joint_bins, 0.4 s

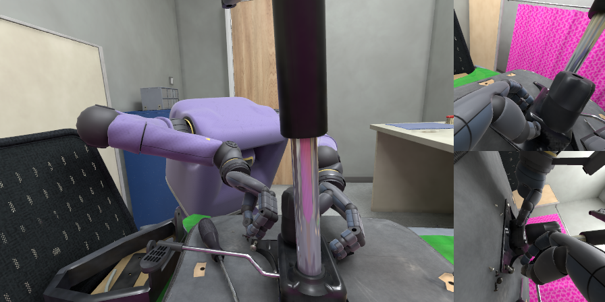R joints 139 55 -124 128 21 -83 67, 660 -318 774, 43 -57 -70, 90 22 37, 0, tips 17 36 105, 26 48 106, 7 48 106. L joints 104 -16 -78 43 55 -31 87, 744 -245 768, 0 -83 -56, -100 0 1, 35, tips 16 -22 105, 26 -73 106, 7 -73 106. Torso joints 52. Camera 951 -565 1001, -81 55 -21, 58 82 -6

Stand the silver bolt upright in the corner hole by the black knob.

129 135 149 112 184 144 130 31 128 120 128 128 133 128 128 133 128 128 128 128 128 128 128 128 64 128 128 128 128 128 128 128 128 128 128
